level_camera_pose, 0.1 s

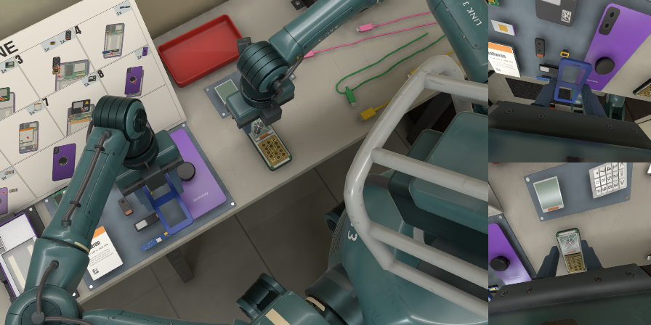R 28 1014 434, 0 100 1, 85 0 52, 42. L -139 990 284, 19 94 -29, 85 -1 53, 49. Base. Camera 1059, 0 94 33, 100 0 0
R507753358500600501585500552042 L465747321519594471585499553049 B500500500

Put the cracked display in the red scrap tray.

R507756358 L465747321519594471585499552040
